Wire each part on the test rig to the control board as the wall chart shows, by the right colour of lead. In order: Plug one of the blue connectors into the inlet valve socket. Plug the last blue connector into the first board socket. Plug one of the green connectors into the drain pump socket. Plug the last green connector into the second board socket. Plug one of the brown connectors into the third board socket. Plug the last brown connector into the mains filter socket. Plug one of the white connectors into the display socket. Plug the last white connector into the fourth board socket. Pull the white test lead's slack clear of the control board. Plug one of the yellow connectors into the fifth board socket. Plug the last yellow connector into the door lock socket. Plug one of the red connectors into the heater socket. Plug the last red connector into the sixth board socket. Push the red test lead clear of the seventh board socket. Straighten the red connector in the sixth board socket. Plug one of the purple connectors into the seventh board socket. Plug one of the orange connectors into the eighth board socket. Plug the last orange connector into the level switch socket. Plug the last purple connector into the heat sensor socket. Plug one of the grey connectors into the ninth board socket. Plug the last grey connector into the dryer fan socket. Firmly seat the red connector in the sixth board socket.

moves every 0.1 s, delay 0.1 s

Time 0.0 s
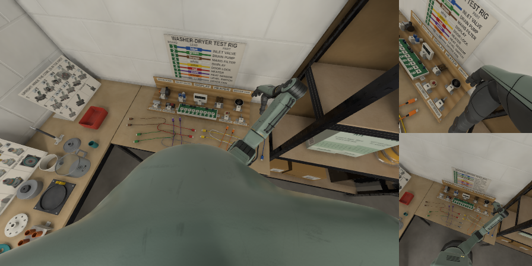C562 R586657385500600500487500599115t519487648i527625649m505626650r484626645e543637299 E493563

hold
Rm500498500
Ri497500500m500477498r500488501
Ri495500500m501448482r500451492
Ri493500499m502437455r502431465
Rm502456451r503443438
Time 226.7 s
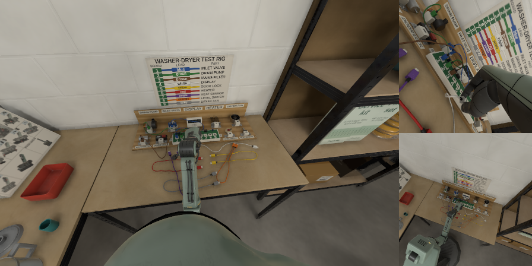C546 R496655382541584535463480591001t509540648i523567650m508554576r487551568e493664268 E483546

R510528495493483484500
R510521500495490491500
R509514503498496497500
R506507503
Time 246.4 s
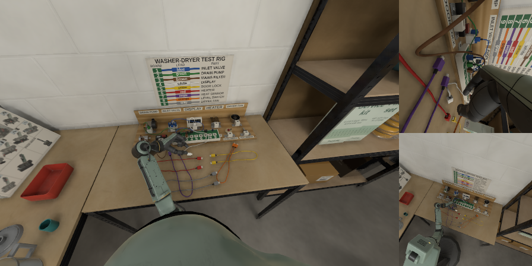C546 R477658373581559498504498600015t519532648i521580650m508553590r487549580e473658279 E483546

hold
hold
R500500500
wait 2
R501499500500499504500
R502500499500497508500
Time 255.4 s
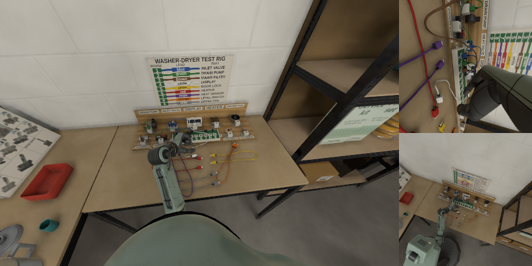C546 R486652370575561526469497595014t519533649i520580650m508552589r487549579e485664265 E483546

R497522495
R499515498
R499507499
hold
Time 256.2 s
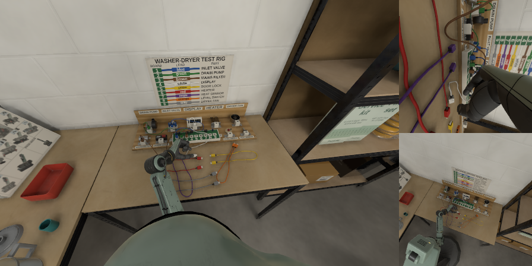C546 R484658368576559525470498595014t519533649i520580650m508552589r487549579e486665260 E483546

R496516498t500505500i501494500
R495520498500500499500i501494500
R496519499t500504500i501496500
R498515499t500503499i500496499
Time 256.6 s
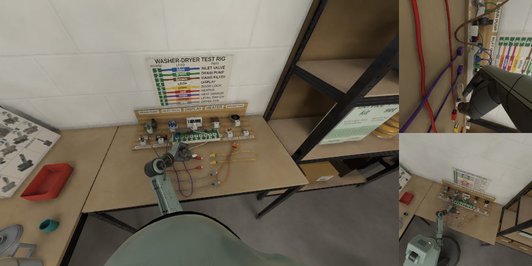C546 R483666367577559525470498595006t520538649i521574650m508552589r487549579e488666257 E483546

R499510500t499500500i500499500
Rt500501500i500499500
R500501500t501504499i501495499m500500499r500500499
Rt501501500i500499500m499500500r500500501
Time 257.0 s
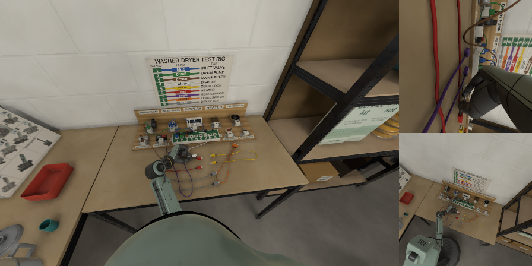C546 R482669367577559525470498595003t519540648i522571650m508552589r487549579e488666256 E483546

Rt500503500i500497500r500500501
Ri500497501m500500501
Rt500503500i500496500
Rt501504500i501494500
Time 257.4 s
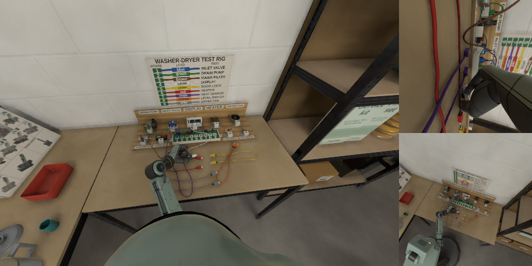C546 R482669367577559525470498595000t519543648i522568651m508552590r487549580e488666256 E483546

Ri501494499
Rt500503500i501494499
Rt500504500i501494498
Ri501495499
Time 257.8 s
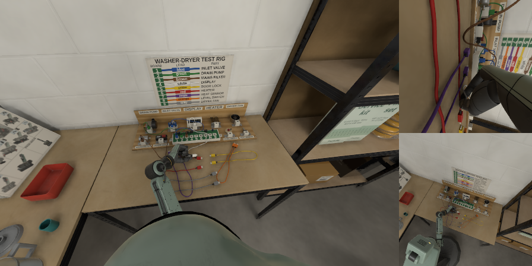C546 R482668368577559525470498595000t519546648i522563650m508552590r487549580e488666256 E483546

Rt501504500
Rt500505500
hold
Rt500506500
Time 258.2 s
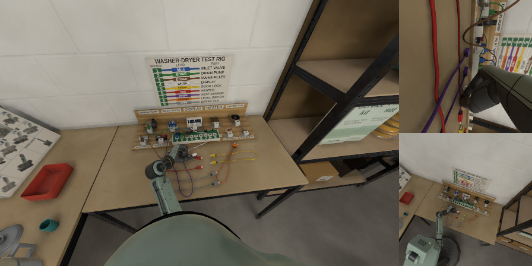C546 R482668367577559525470498595000t519548649i523562650m508552590r487549580e488666256 E483546

R500501500t501505499i501496499r500500499
Rt501509497i501491497m500500497r500500497
Rt502513495i502486495m500499496r500500496
R500501501t502514495r500500496
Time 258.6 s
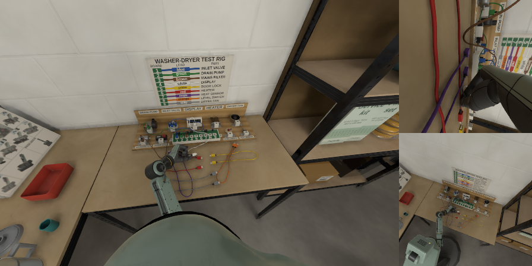C546 R482669367577559525470498595000t518549649i522562650m508552587r487549577e488666256 E483546

R499498503m500500496r500500497
R498496507m500500496r500500497
R497497511t502512496i502488496m500500496r500500497
R496499512t502508497i501492497m500500496r500501497
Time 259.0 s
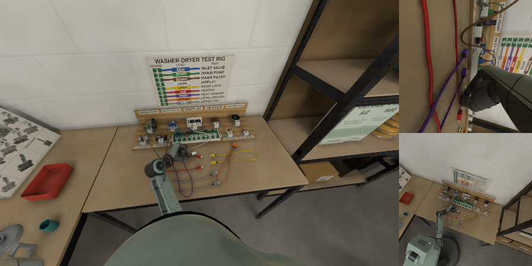C546 R482668370577559525470498595000t518549649i522561650m508552582r487549573e487666259 E483546

R497502510t502507498i501493498r500501497
R498504507t502509498i501493498m500501498r500501498
R499503504
Rm500501500
